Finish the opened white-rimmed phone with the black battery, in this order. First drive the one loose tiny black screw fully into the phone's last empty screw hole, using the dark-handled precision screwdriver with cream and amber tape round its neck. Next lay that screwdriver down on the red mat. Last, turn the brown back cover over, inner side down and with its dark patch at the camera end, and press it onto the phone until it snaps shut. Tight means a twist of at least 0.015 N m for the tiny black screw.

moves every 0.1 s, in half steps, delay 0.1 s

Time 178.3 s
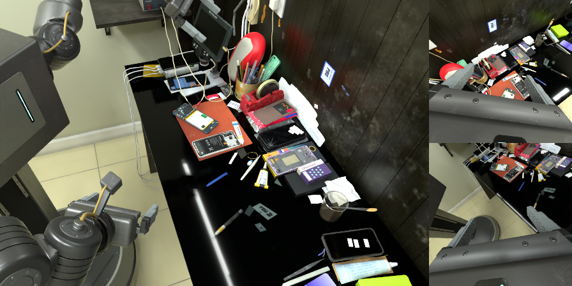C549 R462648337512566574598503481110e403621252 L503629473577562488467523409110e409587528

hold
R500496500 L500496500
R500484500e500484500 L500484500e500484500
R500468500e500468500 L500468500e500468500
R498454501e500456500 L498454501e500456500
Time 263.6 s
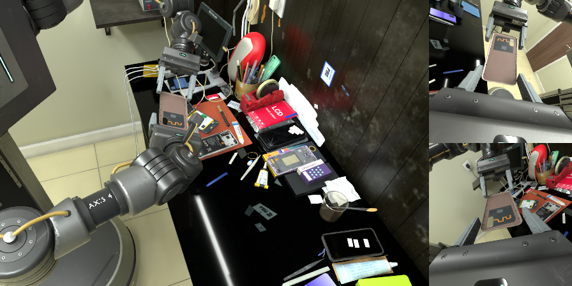C549 R480656403486531594594533504091e433622302 L478657428489542410406467497075e438605531

hold
R500500500500500500497
hold
R500500500500500500497
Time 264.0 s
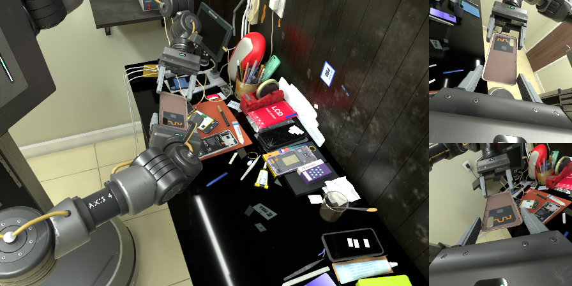C549 R480656403486531594594533503085e433622302 L478657428489542410405467497075e438605531

hold
R499498498500500500497
hold
R499500498500500500497
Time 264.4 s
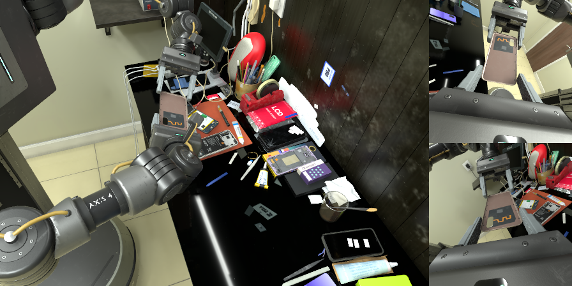C549 R480656403486531594594533504079e433622302 L478657428489542410406467497075e438605531

R500500500
R500500500500500500497
hold
R498500501500500500497
hold
L500500500500500500531
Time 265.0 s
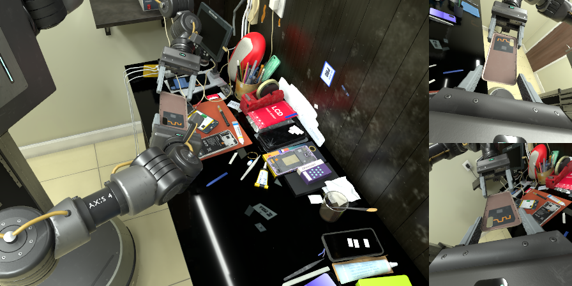C549 R480656403486531594594533503075e433622302 L478657428489542410405467497075e438605531

hold
hold
L499500498
hold
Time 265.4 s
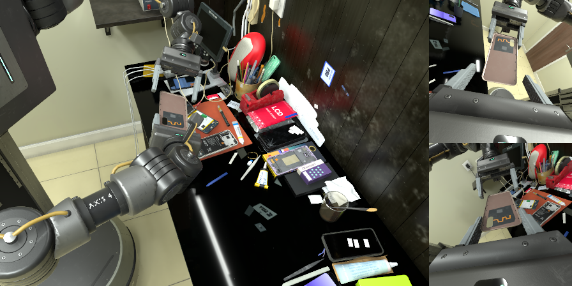C549 R479656403486531594594533503075e433622302 L478657428489542410405467497106e438605531

hold
L500498500
L499498503
R500498500498504507500 L500496506
R501498502497508520500 L501496508
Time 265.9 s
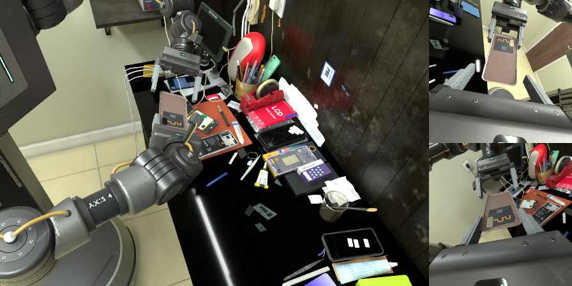C549 R480656403486531594594533503075e433622302 L478657428489542410406467497106e438605531

R499498503495516541500 L501496508502498499500
R498500505492524561500 L501496508
R498498507488530578500 L501494508
R498496507487532587500 L502494510500502500500
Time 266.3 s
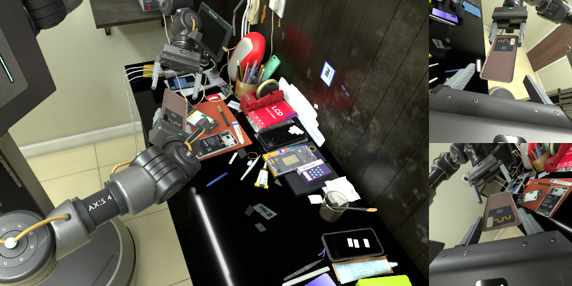C549 R479656404488531594577563489075e433625302 L478656430490542410405468496106e436605532

R499496509486536591500 L502496510499502498500
R499498509487538593500 L502496506499504496500
R499498509488540595500 L503496501496504495500
R498498507490540594500 L503498497496504495500
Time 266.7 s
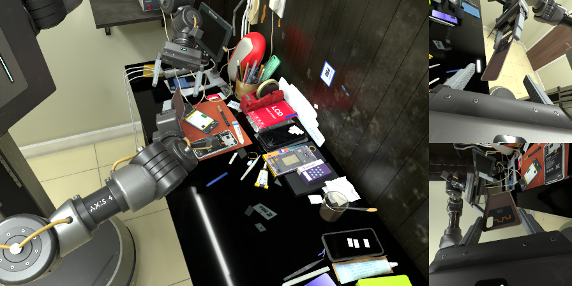C549 R479655406491534594517593468075e432629305 L479655432488542410405469498106e435605532

R498496507490538594500 L502500495496504495500
R499496509492540595500 L503502492498506494500
R501496508492540595500 L503502492497506493500
R498500507492540595500 L503502492498504494500
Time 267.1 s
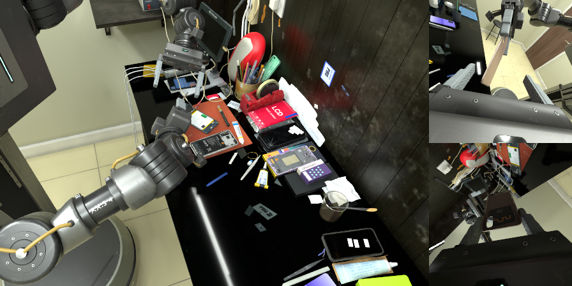C549 R479654407494535593446578468075e431635309 L480655431487540409404473502106e437605531

R499498509492542595500 L502500495496504495500
R499498509494542593500e494516513 L500500496496504495500
R498496507496540588500e497504499 L500500496499504496500
R498496507496536577500 L500500496499504496500
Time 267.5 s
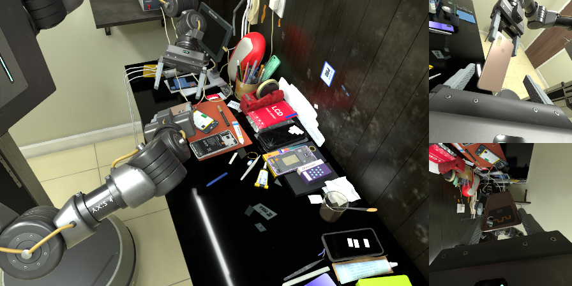C549 R479654409497537593403523488075e430639313 L480655430486538409403477506106e439605531

R500498504497530563500e499504503 L500500496
R500500504499520546500e501500502 L501500497499502498500
R501498502500512528500 L499502492499500498497
L496508480
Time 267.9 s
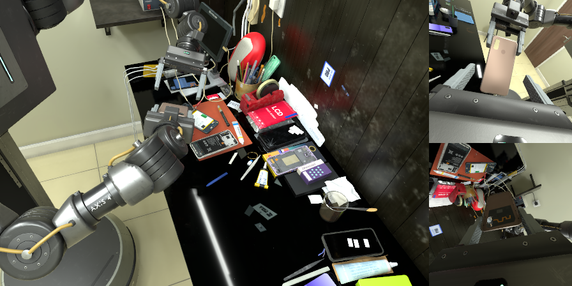C549 R479654410499539592402482507075e430639313 L481655429484538409403479508106e440604530

L494512468
R497500499500500500500 L493514460500500500497
L494516462
L495512470500500500497
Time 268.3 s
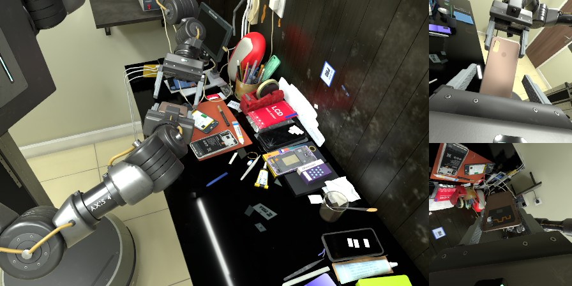C549 R479654410499539592403479508075e430639313 L479658422485538409403479508100e445604528

L495508481
L496502491500500500497
hold
L500500500500500500497
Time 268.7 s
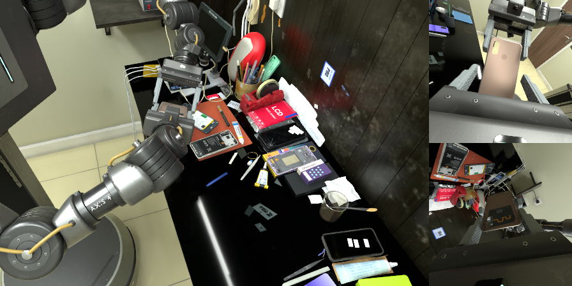C549 R479654410499539592403479508075e430640313 L479659419485538409403479508094e448604526

hold
L500500500500500500497
hold
hold
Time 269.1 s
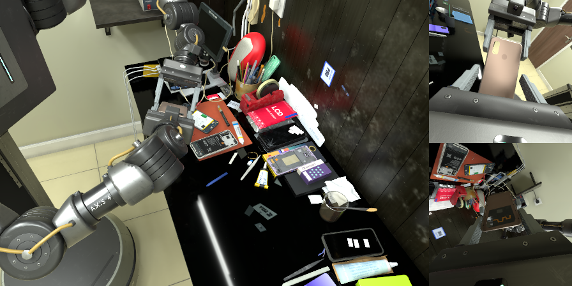C549 R479654410499539592403479508075e430639313 L479660419485538409403479508088e448604526

L500500500500500500497
hold
L499500498500500500497
hold
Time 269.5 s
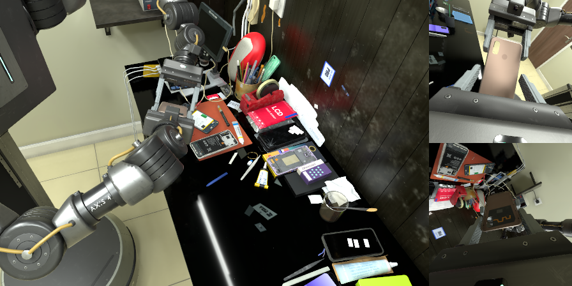C549 R479654410499539592403479508075e430639313 L479660419485538409403479508082e448604526

L498500501500500500497
hold
L500500500500500500497
hold
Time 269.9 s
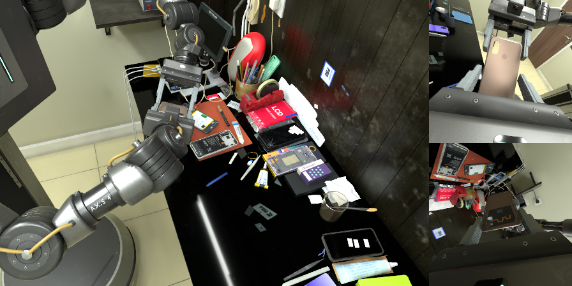C549 R479654410499539592403479508075e430639313 L479660419485538409403479508076e448604526

L499500498500500500497
hold
L500498500500500500497
hold
hold
R500500500
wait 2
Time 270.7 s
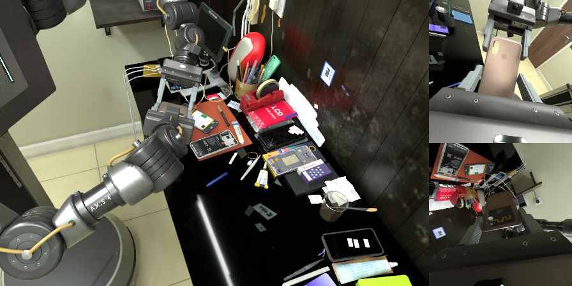C549 R479654410500539592403479508075e430640313 L479660419484538409403479508075e448604526

L499500498
R498500501500500500524
hold
hold
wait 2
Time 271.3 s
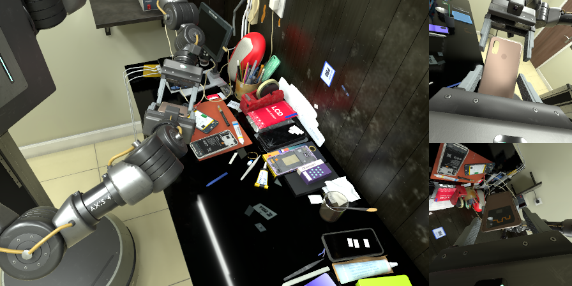C549 R479654410500539592403479508098e430640313 L479660418484538409403479508075e449604526

hold
R500498496
R501492480e501492480
R500484461
R498476441
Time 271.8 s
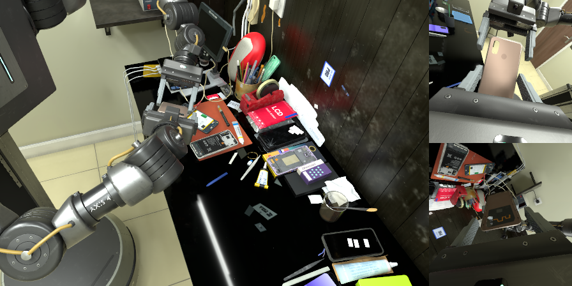C549 R479653409500539592403479508099e430639312 L479660419484538409403479508075e449604526

R497470426 L500500500502498499500
R490466420e489478427 L505510502509490505500
R479466418e482480421 L513524506518478512500
R469468422e474488424 L519536510528468517500
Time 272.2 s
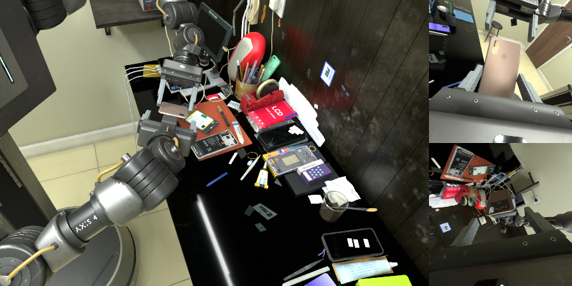C549 R479647395500539592403479508099e428636300 L479660419486540409403477505075e448604526

R463472428e471488426 L521544511534460521500
R467478444e474490439 L525548514539456521500
R476486462e483494462 L523548515539456521500
R488492481 L524548516536452520500
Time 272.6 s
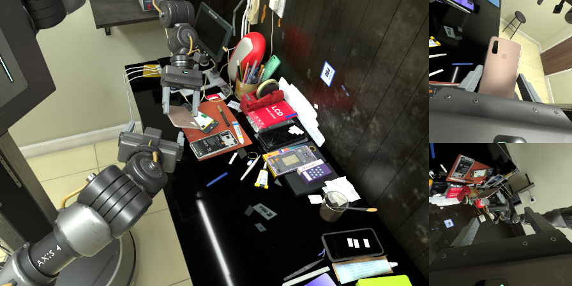C549 R472641380500539592402480509099e423634285 L484669421503559419410466473075e448603526

L524548518533450519500
L524548518530448516500
L524546518528446511500
L522544517526444507500
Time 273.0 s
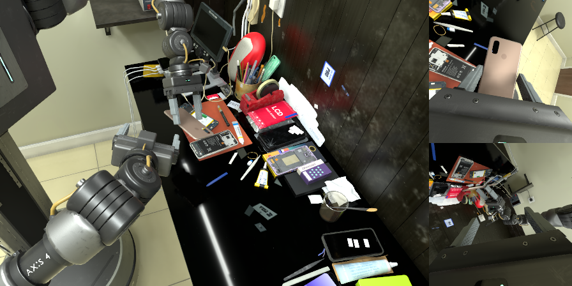C549 R470640378500539592403479508099e422633282 L488678424516576437428465440075e455602521

L523544519526442507500
L523544519526442505500
L523544519525440503500
L523544519523440498500
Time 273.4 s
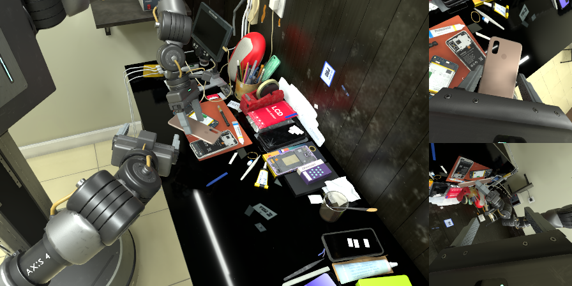C549 R470640378500539592403479508099e422633282 L493689429534588465465477409075e468602511

L523542521520440492500
L521542522519440488500e582512358
L521540520516440487500
L520538518516444487500
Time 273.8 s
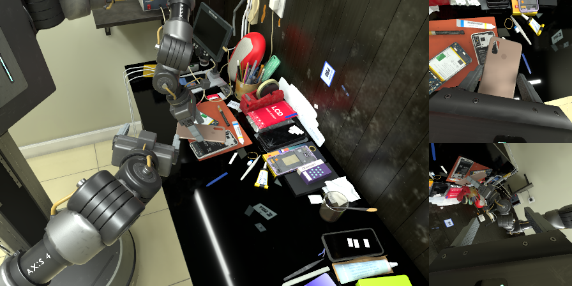C549 R471641378500539592403479508099e422633282 L498698433546589495506491401075e485603487

R500500500 L517538517516450487500e541522348
L512544515513462490500e523522379
L507548512508474493500e510528421
L503548507505486496500
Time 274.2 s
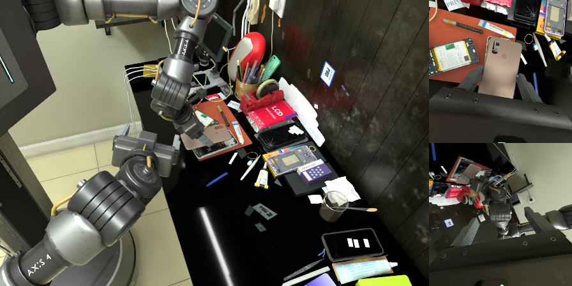C549 R471641378500538592403479508099e422634282 L501706436551584520539499408075e493607458

L500542504502494499500
L499526503
hold
hold
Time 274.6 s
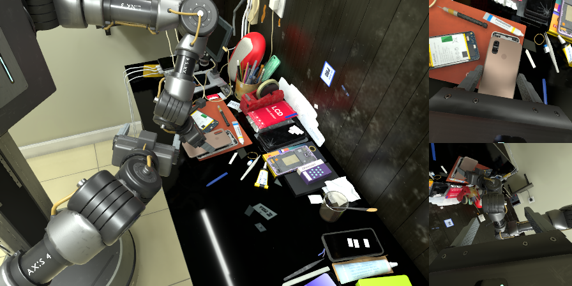C549 R471641378500539592403479508099e422634282 L502714437550583525545500411075e493613453

hold
hold
L500500500
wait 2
L514504508
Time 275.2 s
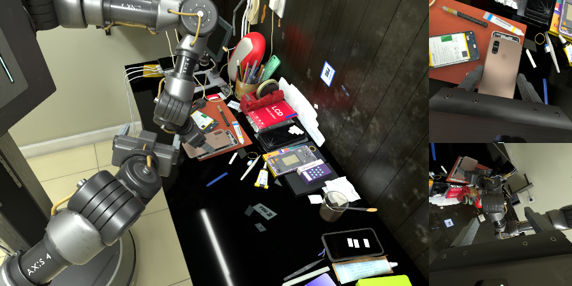C549 R471641378500539592403479508099e422634282 L502715437550583525545500411075e493613453

L527510515
L530512516
L524512512e496506534
L514510508e492516529
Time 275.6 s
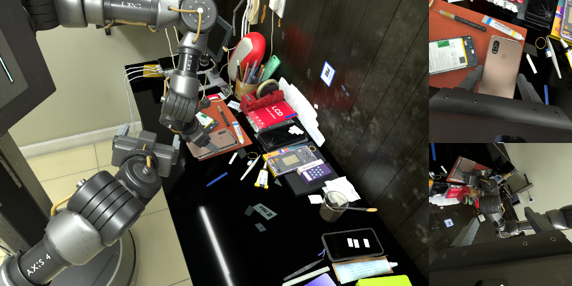C549 R471641378500539592403479508099e422634282 L506716439550583525545500411075e493614458

L506510504e493518520
hold
hold
hold
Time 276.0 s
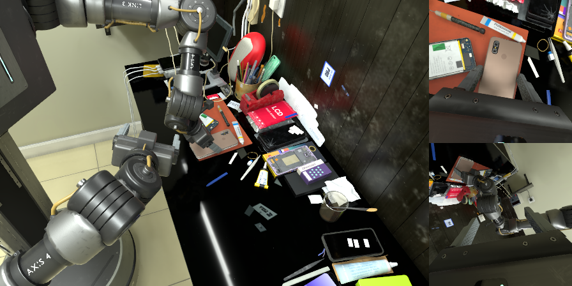C549 R471641378500539592403479508099e422634282 L508718440550583525545500411075e492616462

L500500500500500500509
hold
hold
hold
L500496500
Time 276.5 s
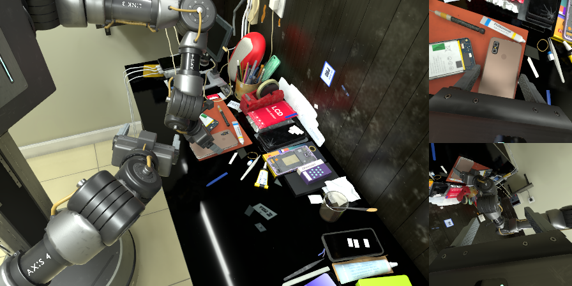C549 R471641378500539592403479508099e422634282 L508718440550583525545500411084e492616462

L500488500
L503484501
L505486502
L508492503
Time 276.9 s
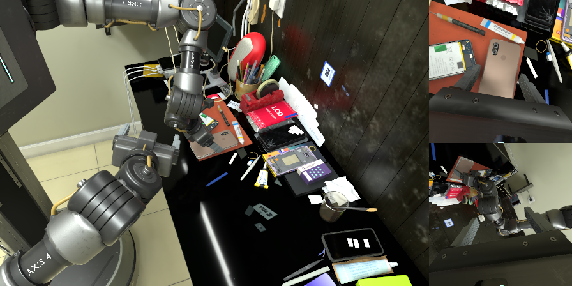C549 R471641378500539592403479508099e422634282 L508717440550583525545500411084e492615462

L510498505
L509500505
L506500504
hold
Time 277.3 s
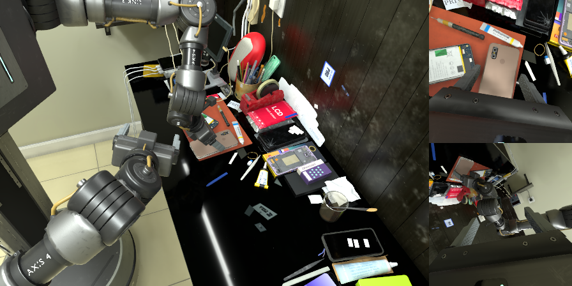C549 R471641378500539592403479508099e422634282 L510716441550583525545500411084e492614464

hold
hold
L500500500500500500460
L500500500500500500460
L500500500500500500460
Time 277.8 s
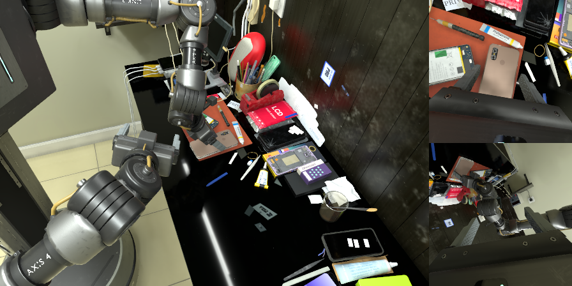C549 R471641378500539592403479508099e422634282 L510716441550583525545500411080e492614464

L500500500500500500470
hold
hold
hold
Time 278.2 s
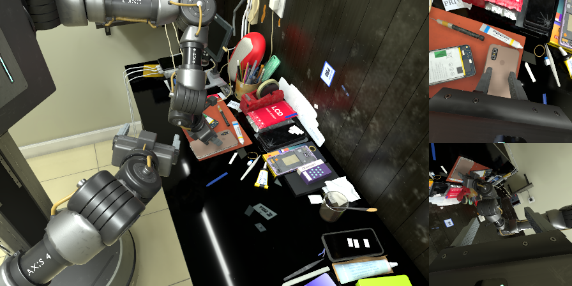C549 R471641378500539592403479508099e422634282 L511716442550583525545500411036e492614465

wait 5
L500506500
L500518500
L499524498
L497520499
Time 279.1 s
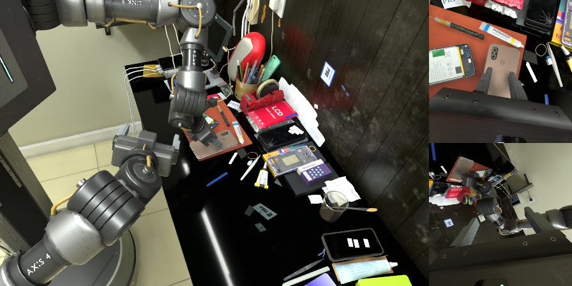C549 R470640378500539592402479508099e422634282 L511717442551582525545500411036e491615464

L498522501
L498524501
hold
hold
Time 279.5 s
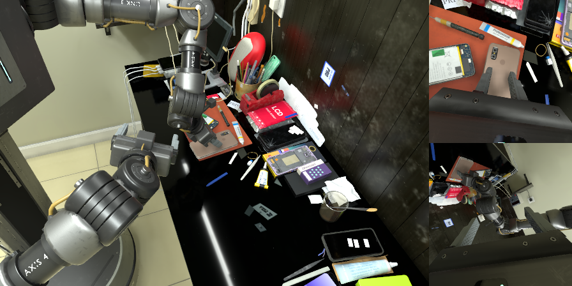C549 R470640378500538592402480508099e422634282 L511718442552582526545500411036e491616464

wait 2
L502496499
L500484500498500505540
L497462499499500503540
L487442494498500501540
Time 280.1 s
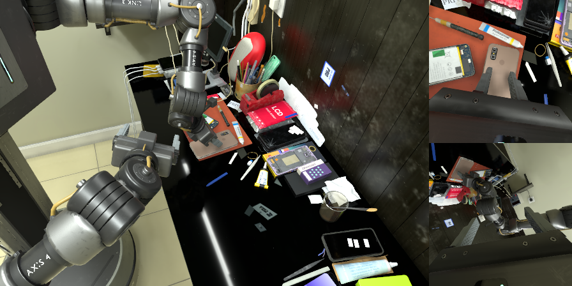C549 R471641378500539592403479508099e422634282 L511716441550583526545500411036e492615464

L475430486500500500540e512448480
L465428482500500500531e514436454
L464430480e516424431
L466436483e509420424
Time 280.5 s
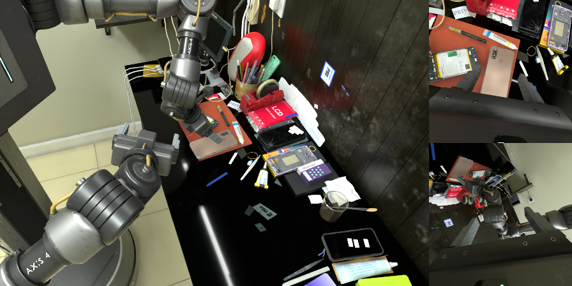C549 R470640378500539592402479508099e422633282 L506703439550583524545499411087e493605461

L473448487e503432437
L479462491503500501500e500452455
L488480496e499480475
hold
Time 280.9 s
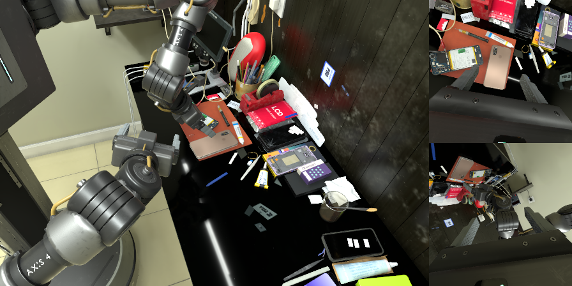C549 R471640378499538592403479508099e422633283 L501693436550583525545499411090e494591449

hold
hold
hold
hold
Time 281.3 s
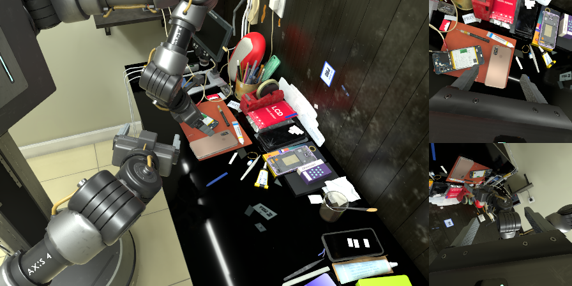C549 R471641378499539592403479508099e422633283 L500691436550583525545500411090e494590448

hold
hold
hold
hold
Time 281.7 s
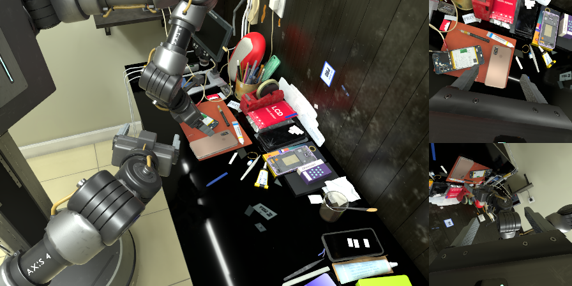C549 R471641378500539592403479508099e422633282 L500691436550583525545500411090e494590448

hold
hold
hold
hold
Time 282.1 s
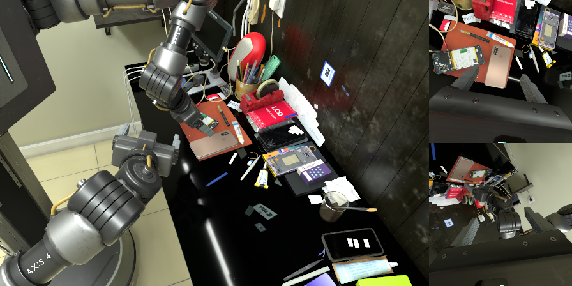C549 R471641378500539592403479508099e422633282 L500691436550583525545500411090e494590448

done
